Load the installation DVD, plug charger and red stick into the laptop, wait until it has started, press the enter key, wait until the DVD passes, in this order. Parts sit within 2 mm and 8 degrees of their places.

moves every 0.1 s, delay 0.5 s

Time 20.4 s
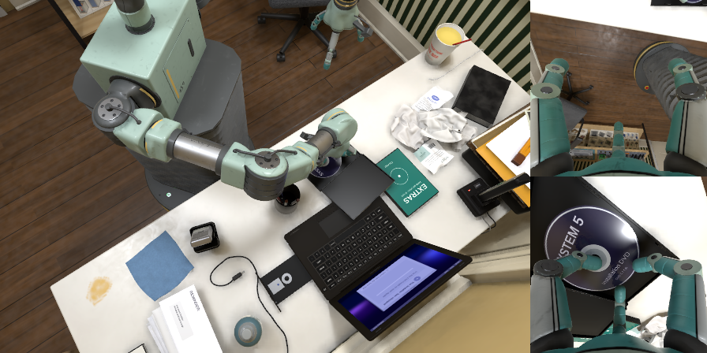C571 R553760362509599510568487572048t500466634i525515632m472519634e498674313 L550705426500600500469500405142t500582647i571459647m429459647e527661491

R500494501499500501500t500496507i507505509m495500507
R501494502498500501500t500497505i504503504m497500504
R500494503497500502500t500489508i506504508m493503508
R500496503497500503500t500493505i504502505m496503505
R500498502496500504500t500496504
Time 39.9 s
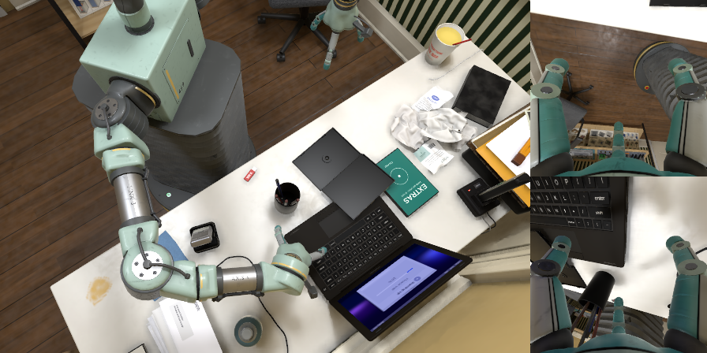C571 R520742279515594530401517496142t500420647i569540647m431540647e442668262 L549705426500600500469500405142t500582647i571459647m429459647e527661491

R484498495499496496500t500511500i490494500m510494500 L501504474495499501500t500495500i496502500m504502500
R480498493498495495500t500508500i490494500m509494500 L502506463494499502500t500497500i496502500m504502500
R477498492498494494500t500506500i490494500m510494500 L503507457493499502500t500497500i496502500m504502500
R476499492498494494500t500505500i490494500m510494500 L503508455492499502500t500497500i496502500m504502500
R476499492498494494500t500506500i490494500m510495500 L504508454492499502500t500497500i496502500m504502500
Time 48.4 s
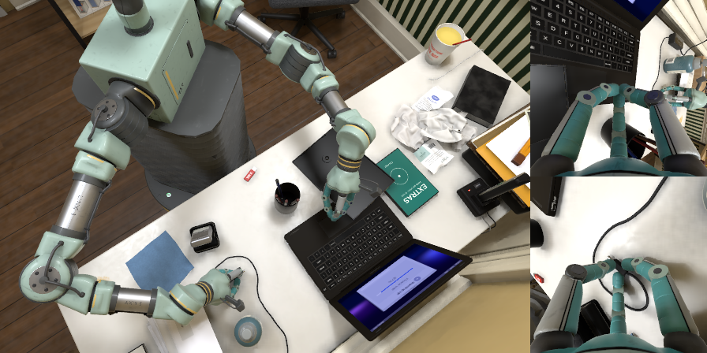C571 R477759264544585530430553452010t500487645i512505646m488506646e387683261 L548735305486572432486431429000t500508647i506497647m494497647e523701407

R500485501i475492483m525492483
R500478501
R499475501m525493483
R499479502
Rt500506497m526493483
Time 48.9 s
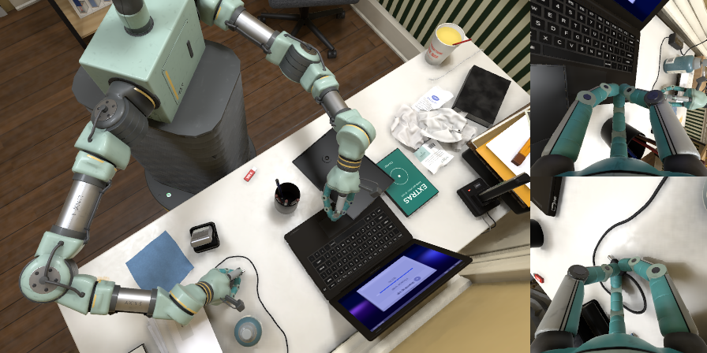C571 R477759264544585530430553452003t500494641i511502644m489502644e387683261 L548735305486572432486431429000t500508647i506497647m494497647e523701407

Ri475493483
Rm526494483
hold
Rt500505497
Rt500505498i475494484m526494484
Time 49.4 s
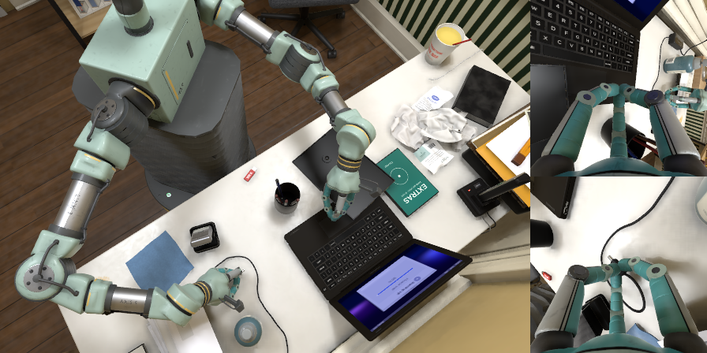C571 R477752264544585530430553452002t500495641i511502644m489502644e385683261 L548735305486572432486431429000t500508647i506497647m494497647e523701407

R508498502t500504498m526495484 L495503498
R521498503500500501500 L490512494
R539498504499500502500t500503498i476495485m525495485 L484521488
R554498504498500503500t500502499m524496485 L479528485
R565499503498500504500i477496486m524496486 L478531483
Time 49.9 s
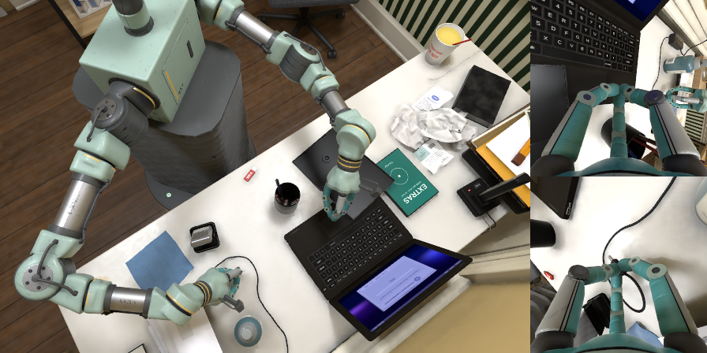C571 R478752264544585530430553452002t500495641i511502644m489502644e385683261 L548735305486572432486431429000t500508647i506497647m494497647e523701407

R570499499497501504500t500501500 L479531485
R569498491497501504500 L483529488
R565498482497501504500m524497486 L488527493
R558498471497500503500t500500501 L492523497
R550499462497500504500t500499501i478497487 L495520500i496503497m504503497
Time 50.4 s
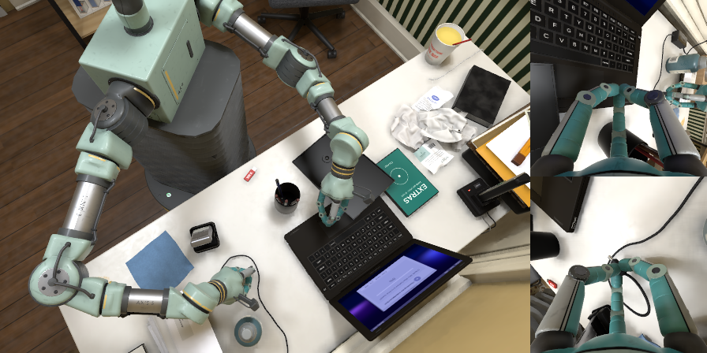C571 R488752264542586529429551451002t500495641i511502644m489503644e394680259 L544741301486572432486431429000t500508647i506497647m494497647e521703405

R544499457496500503500m523497487 L497516501
R539500458496500503500t500498501i478498488m522498487 L498513502
R535502468497501502500t500497501i479498488m521498488 L499510501
R531506483 L499508502
R527509495499501501500t500498501 L499510502500499500500
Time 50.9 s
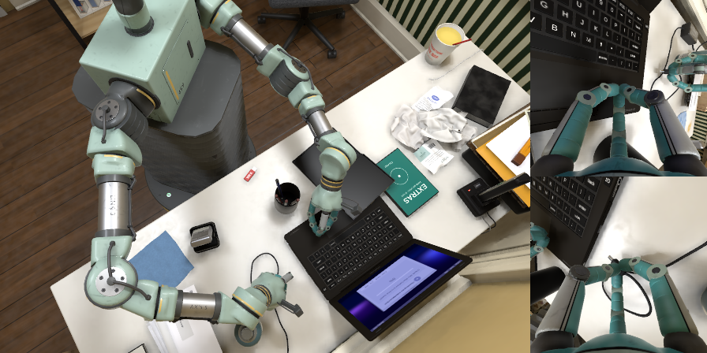C571 R511752260538589527426546451002t500495642i511503645m489503645e423676257 L539751297486572432486431429000t500508647i506497647m494497647e516709401

R524511502t500500501i476496485m524496485 L499512501t500495497
R519510505t500502500i474495484m526495484 L498513501t500495497
Rt500502499m526495483
Rt500501499i476497486m524497485 L498511501501500500500t500494497
Rt500499500i477497487m523498487 Lt500494497i497498499m504498499
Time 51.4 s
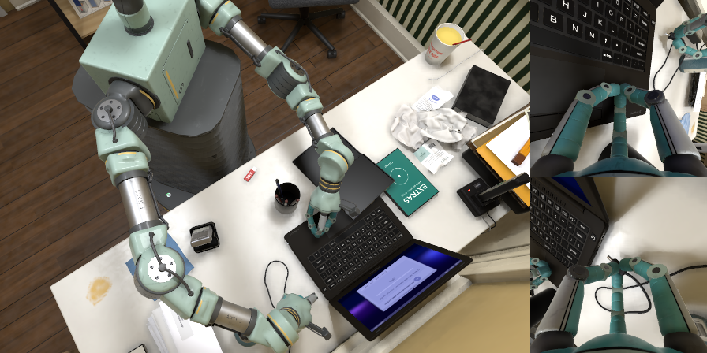C571 R527753246534591523425541449004t500492642i511503645m489504645e445678262 L539756297487572431486430430000t500509648i506499646m493499646e515711400

Ri478498487m522498487 Lm504497499
Ri477497486m523498486 Li497497499
Rt500501500i476496485m524497485
Ri474496484m526496484 Lt500494497
Lm503496500
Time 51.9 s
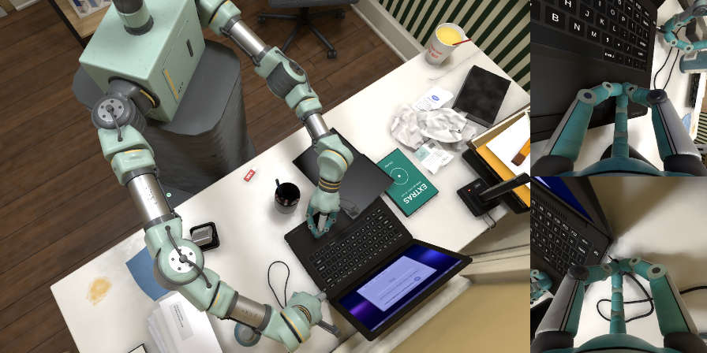C571 R533756247534591523424541449004t500493643i511503645m489504644e454682266 L539756297487571431486430430001t500512648i506502645m493502645e514712400

Ri475496485m525497485 Li497496500
Ri476497485m524497485
Rt500499500i476497486m524497486 Lt500495498
hold
hold
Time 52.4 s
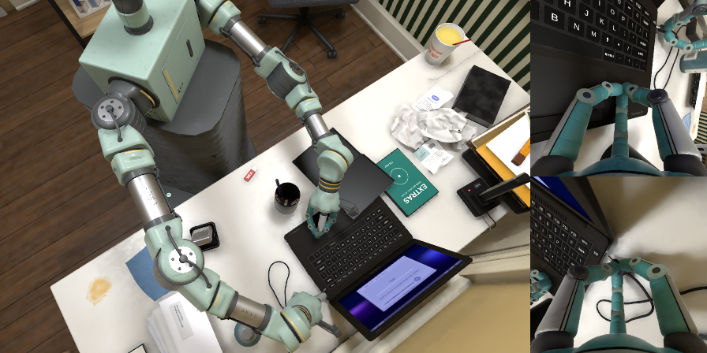C571 R533757247534591523424541449004t500493643i511503645m489504644e454682266 L539757297487571431486430430001t500512647i506502644m493502644e514712400

Rm524497485 Li498496500m503495500
Rt500501500i473495483m527495483
Rt500502500i472495482m528495482 Lm502495500
R500499500m527495482 Li498495500
Ri474496483m526496483
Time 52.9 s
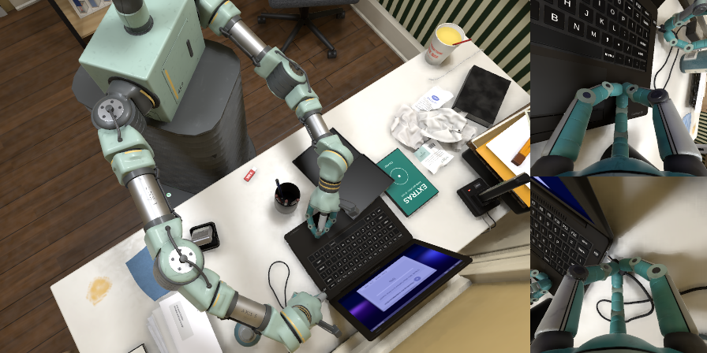C571 R533756247534591523424541449004t500492643i511503645m489504644e454682266 L539757297487571431486430430001t500512647i506502644m493502644e514712400

Rt500500499i474497484m525497484
Rt500499500i475497485m524497485 Lt500496498
Rt500498501i476498486m523498486
Rt500499501i475497485m524497485 Li498495501
Rt500501500i473496483m527495483
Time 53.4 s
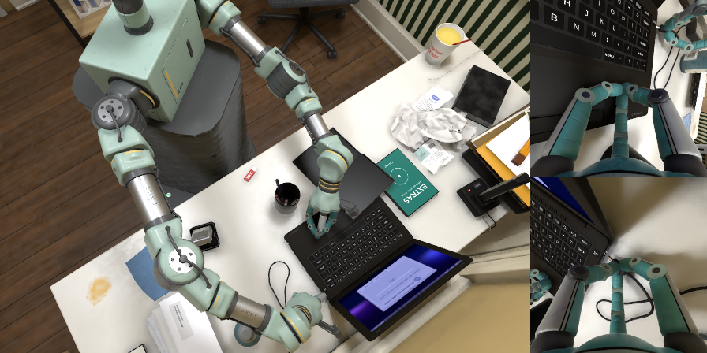C571 R533756247534591523424541449004t500493643i511503645m489504644e454682266 L539757297487571431486430430001t500512647i506502643m493502644e514712400

Ri474497484m526496484 Lm502494501
Rm525496484 Lt500496498
Rt500501500m525497485
Rt500499500i475497485
hold
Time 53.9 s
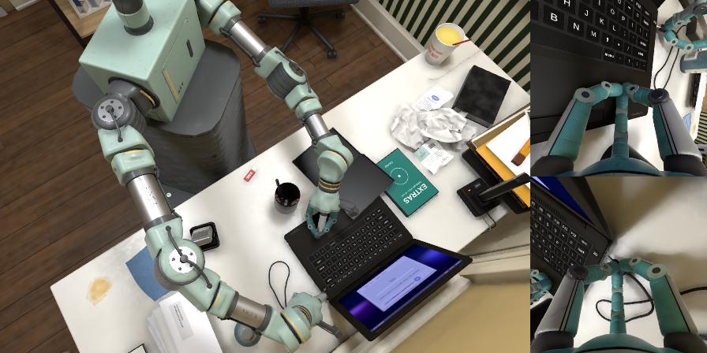C571 R533756247534591523424541449005t500492643i511503645m489504644e454682266 L539757296487571431486430430002t500512647i507502643m493502643e514712400

Ri475498486m524497486
Rt500501500i474497484m525496484
Ri472495482m527495482
Rt500502500i472496482
Ri473496483m526496484
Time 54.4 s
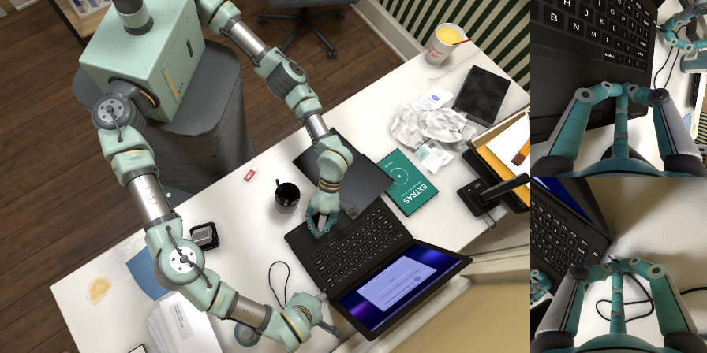C571 R533757247534591523424541449004t500492643i511503645m489504644e454682266 L539757296487571431486430430002t500512647i506502643m493502643e514712400

Rt500501500i474497484
Rt500499500i475498485m525497485
Rm524497486
Ri476498486m523498487
hold
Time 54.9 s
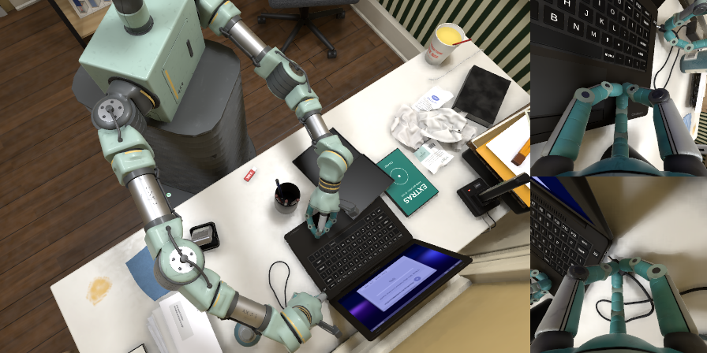C571 R533756247534591523424541449004t500492643i511503645m489504644e454682266 L539757296487571431486430430002t500512647i506502643m493502643e514712400

Ri475497485m524497486
Rm525497485 Lt500497498m501494501
Rt500501500i474497484 Li499494501
hold
Lm502493501
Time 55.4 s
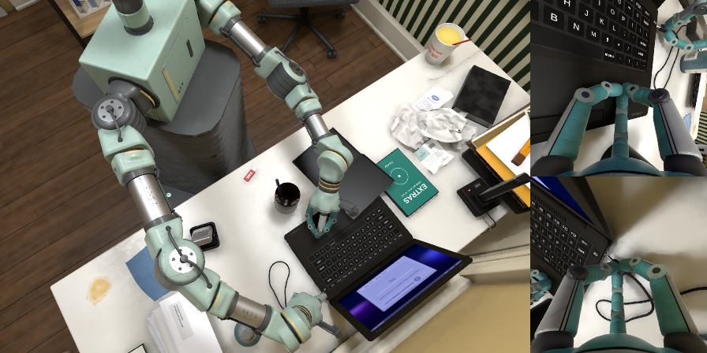C571 R533756247534591523424541449005t500492643i511503645m489504644e454682266 L539757296487571431486430430002t500512647i506502643m493502643e514712400

hold
Rt500499500i475497485m524497486
Ri475498485
Ri476498486
Ri475498485
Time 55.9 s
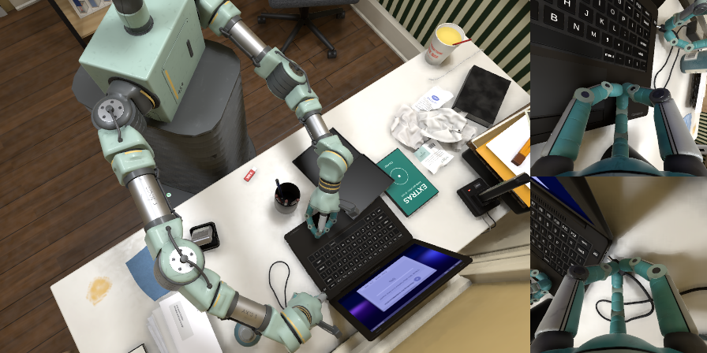C571 R533757247534591523424541449004t500492643i511503645m489504644e454682266 L539757296487571431486430430002t500513646i506502643m493502643e514712400

Rt500501500i473496483m526496484
Ri473496482m527496483
Ri473496483m526496484
hold
Ri474497484m525497485
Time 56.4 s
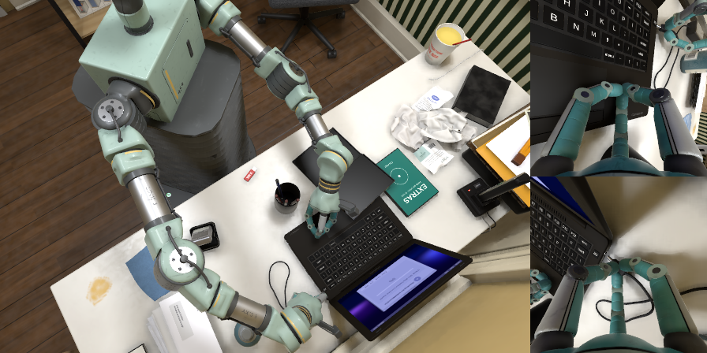C571 R533756247534591523424541449005t500492643i511503645m489504644e454682266 L539757296487571431486430430002t500513646i506502642m493502643e514712400

hold
Rt500499500i475497485
hold
Ri475498485
Rt500501500i474497484
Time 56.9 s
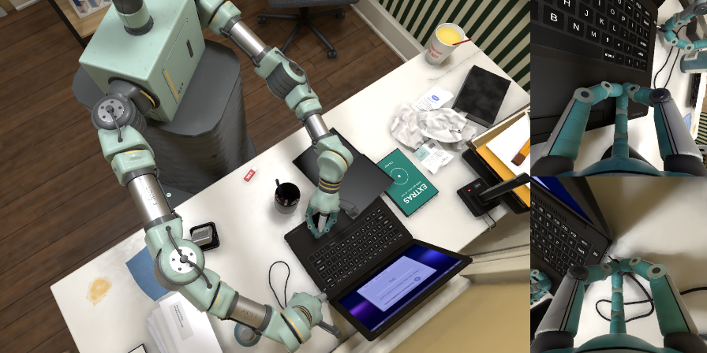C571 R533756247534591523424541449004t500492643i511503644m489504644e454682266 L539757296487571431486430430002t500513646i506502642m493502643e514712400

Rt500502500i472496482m527495483
Rm527495482
Ri473496483m526496484
Rt500500499i474497484m525497485
Rt500499500i475498485m524498486
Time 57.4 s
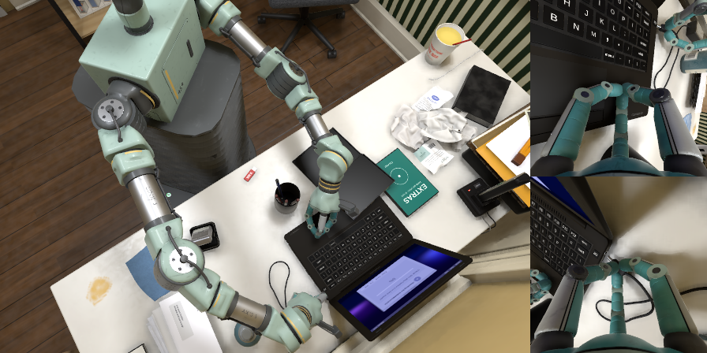C571 R533756247534591523424541449005t500491643i511503644m489504644e454682266 L539757296487571431486430430002t500513646i506502642m493502643e514712400

hold
Ri475497484m525497485
Rt500501500i473496484m526496484
hold
hold
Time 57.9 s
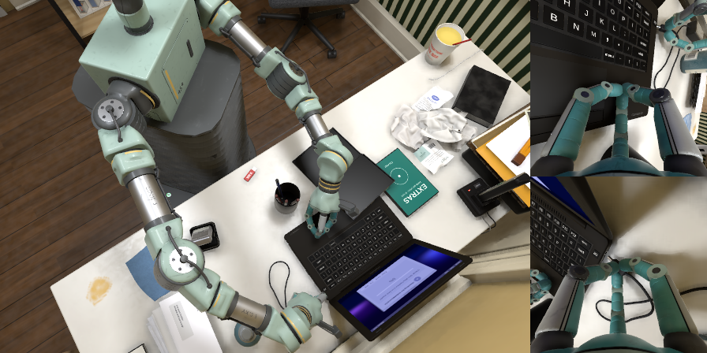C571 R533757247534591523424541449004t500492643i511503644m489504644e454682266 L539757296487571431486430430002t500513646i506502642m493502643e514712400

Ri474497484
Rt500499500m525497485
Ri475498485
Rm524498486
Rt500501500i474497484m525497485
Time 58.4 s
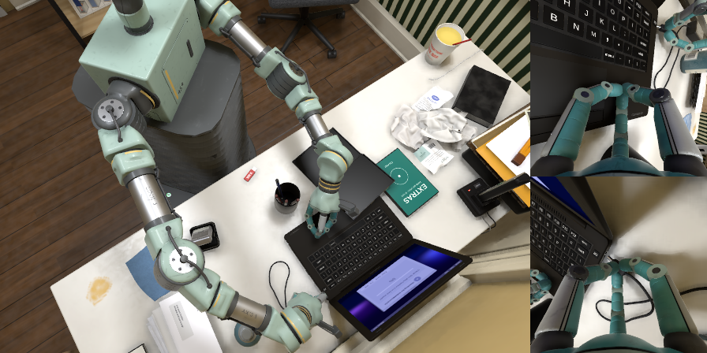C571 R533756247534591523424541449004t500492643i511503645m489504644e454682266 L539757296487571431486430430002t500513646i506502642m493502643e514712400

Ri472495482m527495483
Rt500502500
Ri473497483m526496484
Rt500501500
Rt500499500i475497485m525497486
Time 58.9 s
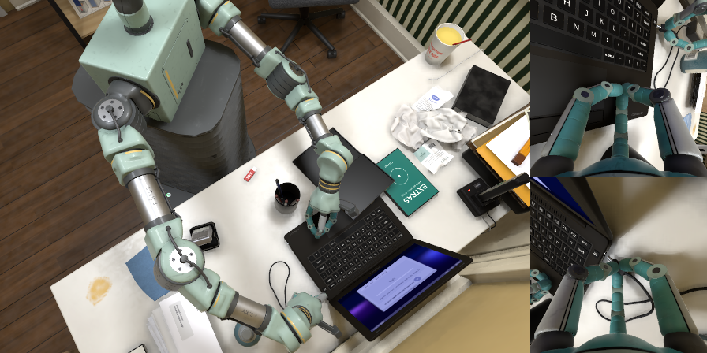C571 R533756247534591523424541449005t500491643i511503645m489504644e454682266 L539757296487571431486430430002t500513646i506502642m493502643e514712400

Ri475497485m524498486
Ri476498486m523498487
hold
hold
Ri475497485m524497486
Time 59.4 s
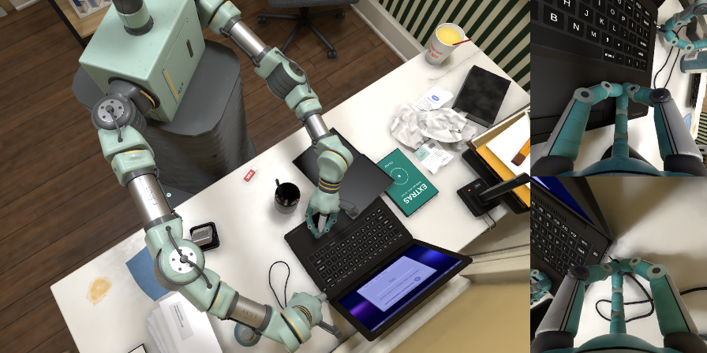C571 R533757247534591523424541449004t500492643i511503645m489504644e454682266 L539757296487571431486430430002t500513646i506502642m493502643e514712400

hold
hold
hold
hold
hold
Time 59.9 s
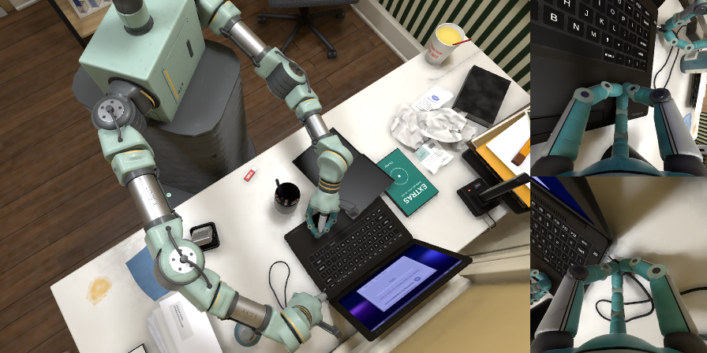C571 R533756247534591523424541449005t500492643i511503645m489504644e454682266 L539757296487571431486430430002t500513646i506502642m493502643e514712400

hold
hold
hold
hold
hold
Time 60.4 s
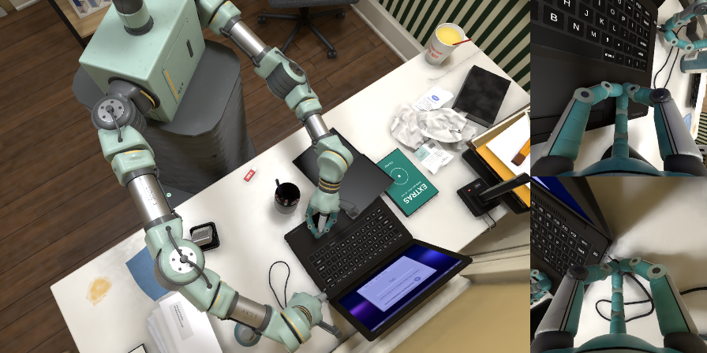C571 R533756247534591523424541449005t500492643i511503645m489504644e454682266 L539757296487571431486430430002t500513646i506502642m493502643e514712400

hold
hold
hold
Rm525497485
hold
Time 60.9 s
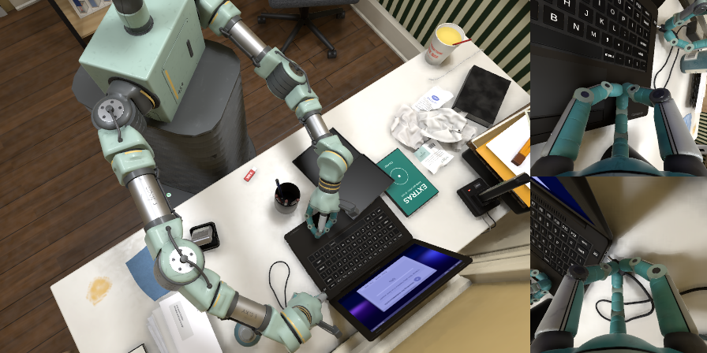C571 R533756247534591523424541449005t500492643i511503645m489504644e454682266 L539757296487571431486430430002t500513646i506502642m493502643e514712400

hold
Lt500497499
hold
hold
hold
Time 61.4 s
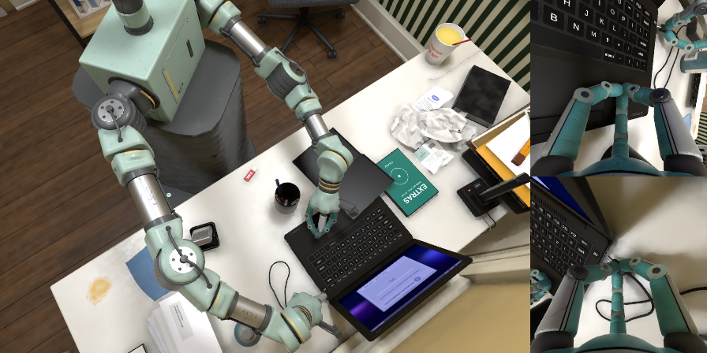C571 R533756247534591523424541449005t500492643i511503645m489504644e454682266 L539757296487571431486430430002t500513646i506502642m493502643e514712400

hold
hold
hold
hold
hold
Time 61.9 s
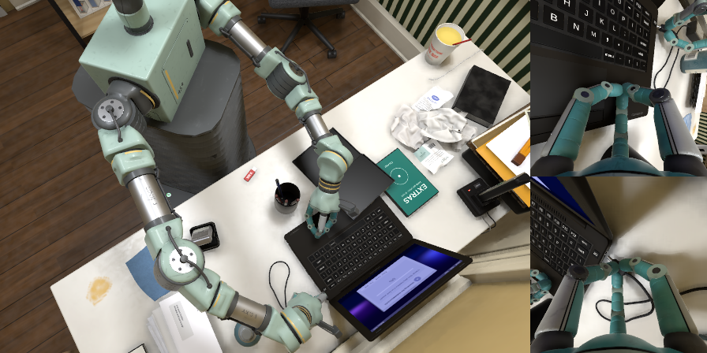C571 R533756247534591523424541449005t500492643i511503645m489504644e454682266 L539757296487571431486430430002t500513646i506502642m493502643e514712400

Lm502494502
hold
hold
hold
hold
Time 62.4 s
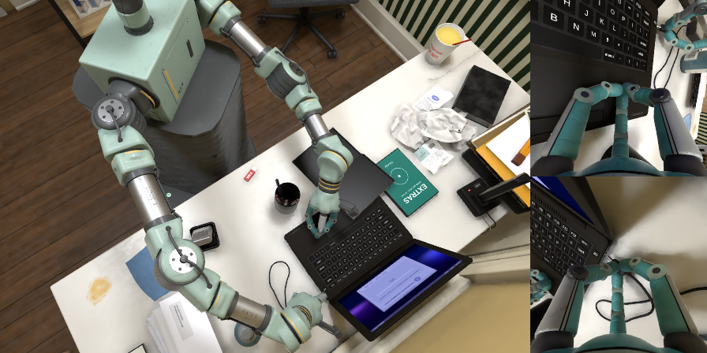C571 R533756247534591523424541449005t500492643i511503645m489504644e454682266 L539757296487571431486430430002t500513646i506502642m493502643e514712400

hold
hold
hold
hold
hold
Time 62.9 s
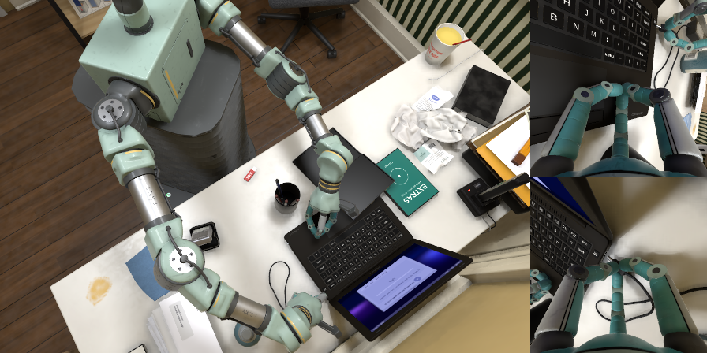C571 R533756247534591523424541449005t500492643i511503645m489504644e454682266 L539757296487571431486430430002t500513646i507502642m493503643e514712400

hold
hold
hold
hold
hold
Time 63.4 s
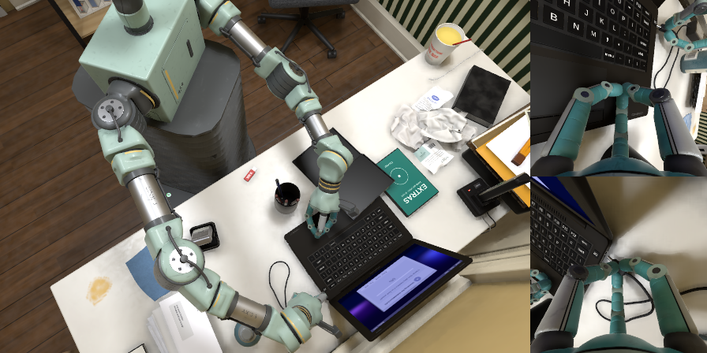C571 R533756247534591523424541449005t500492643i511503645m489504644e454682266 L539757296487571431486430430002t500513646i507502642m493503643e514712400

hold
hold
hold
Lm501493502
hold
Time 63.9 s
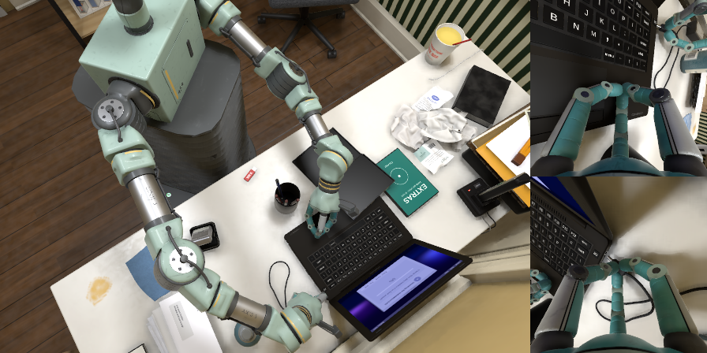C571 R533756247534591523424541449005t500492643i511503645m489504644e454682266 L539757296487571431486430430002t500513646i507502642m493503643e514712400

hold
hold
hold
R501500501500502500500 Lt500497499
R502501501500503500500
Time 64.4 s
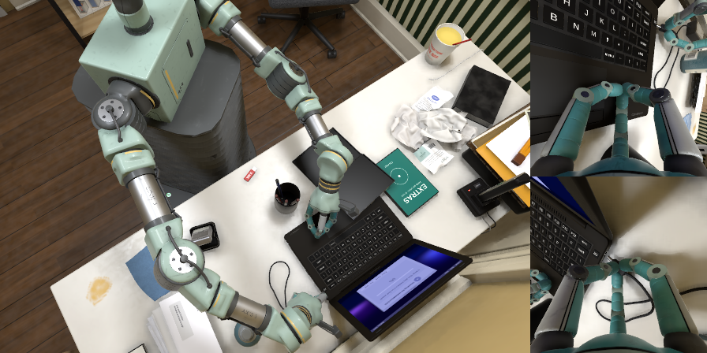C571 R533756247534591523424541449005t500492643i511503645m489504644e454682266 L539757296487571431486430430002t500513646i507502642m493503643e514712400

R503502502
R503501502500502500500 Li498494502
R503500503
Lt500497498
R501498502 Lm501493501
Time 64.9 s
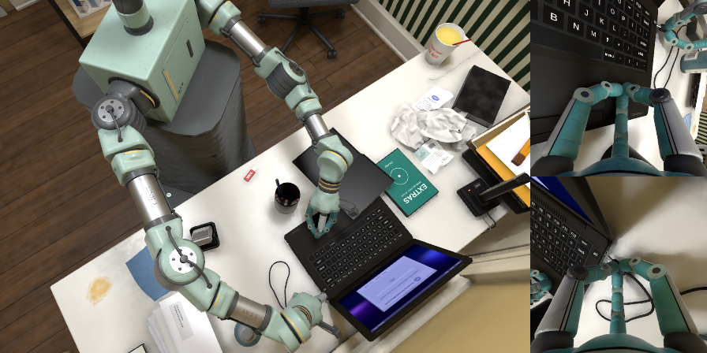C571 R533757247534591523424541450005t500492643i511503645m489504644e454682266 L539757296487571431486430430002t500513646i507502642m493503643e514712400

hold
R500497501
R500496501 Lt500497499m502493502
hold
hold
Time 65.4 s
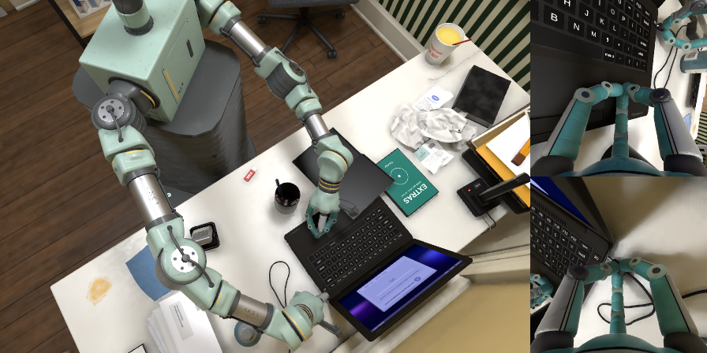C571 R534757247535591522423541451005t500492643i511503645m489504644e455683267 L539757296487571431486430430002t500513646i506502643m493503643e514712400

R500499501
R500501501
hold
R500501502
hold
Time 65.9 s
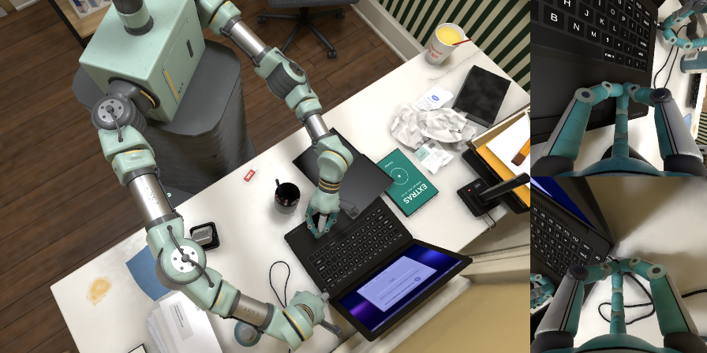C571 R535757247535591522423541451005t500492643i511503645m489504644e455682267 L539757296487571431486430430002t500513646i506503643m493503643e514712400

hold
R499498501
R499497501
R500496501
hold
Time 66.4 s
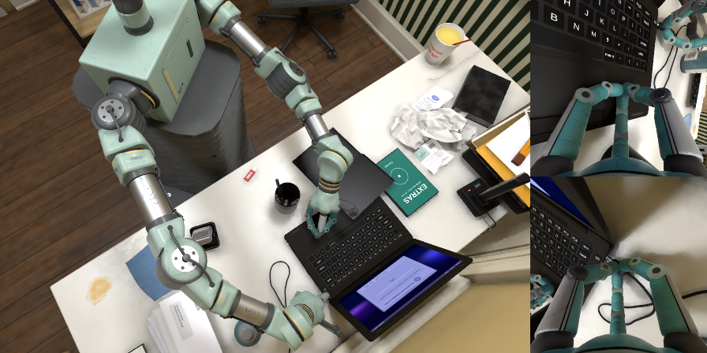C571 R535757247535591522423541451005t500492643i511503645m489504644e455682267 L539757296487571431486430430003t500513646i506503643m493503643e514712400

R500499501501500498500
R499500501503500496500t500509494i480492487m519491488
R499502501504500493500
R499502501505500492500i480492487
Rt500506497i478492486m522493487 Lt500497499
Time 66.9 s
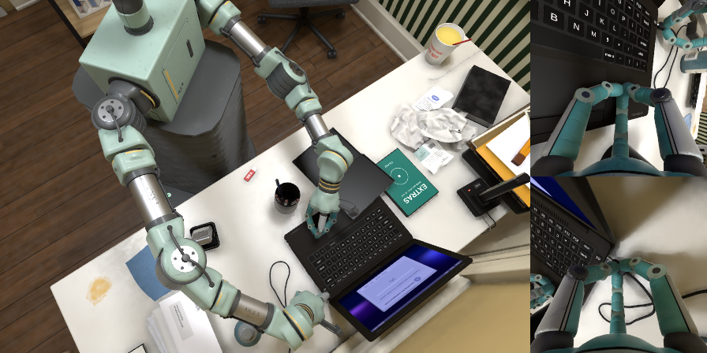C571 R535757247535591522423541451005t500492643i511503645m489504644e455682267 L539757296487571431486430430003t500513646i506503643m493503643e514712400

R499501501t500506497i477492485m523492485
Ri476492484m524492484 Lm502493502
hold
Ri477493485m523493485
Rt500505497m523494485
